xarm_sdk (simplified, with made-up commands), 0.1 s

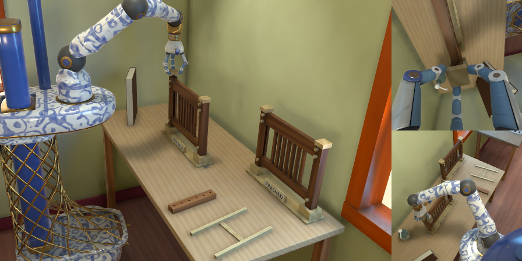R 529 132 1030, 0 0 -100, -80 60 0, 44, tips 0 -31 146, 26 15 146, -25 14 146. Base. Camera 6 -1686 1635, 30 85 -44, 95 -32 4
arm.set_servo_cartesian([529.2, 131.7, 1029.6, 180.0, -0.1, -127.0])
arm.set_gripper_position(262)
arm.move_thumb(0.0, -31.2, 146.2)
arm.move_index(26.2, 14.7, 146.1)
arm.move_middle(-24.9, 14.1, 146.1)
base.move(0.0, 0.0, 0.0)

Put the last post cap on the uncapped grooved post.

arm.set_servo_cartesian([528.5, 132.7, 1024.4, 181.1, 0.9, -126.5])
arm.set_gripper_position(174)
arm.move_thumb(0.0, -21.9, 143.7)
arm.move_index(16.0, 7.0, 142.1)
arm.move_middle(-14.6, 6.6, 142.1)
